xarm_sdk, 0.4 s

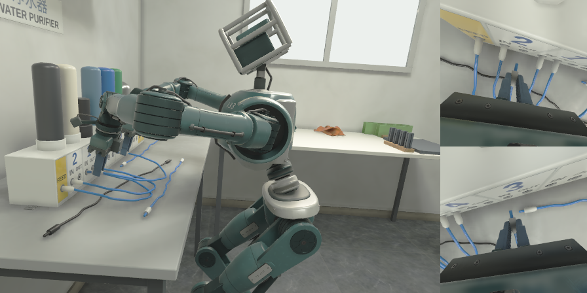R 499 -62 72, 26 4 -96, -5 -100 -6, 12. L 502 171 74, 27 -9 -96, 0 -100 9, 12. Base. Camera 164 981 363, -2 -97 -23, -100 0 7
right.set_servo_cartesian([499.5, -61.6, 71.8, -176.5, -15.1, -4.0])
right.set_gripper_position(94)
left.set_servo_cartesian([501.8, 171.4, 74.1, 174.7, -15.4, 1.4])
left.set_gripper_position(94)
base.move(0.0, 0.0, 0.0)

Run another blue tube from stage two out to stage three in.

right.set_servo_cartesian([509.7, -62.5, 51.4, -176.7, -14.9, -2.2])
right.set_gripper_position(1)
left.set_servo_cartesian([513.7, 161.2, 51.7, 174.5, -15.8, -0.2])
left.set_gripper_position(0)
base.move(0.2, 0.0, 0.0)
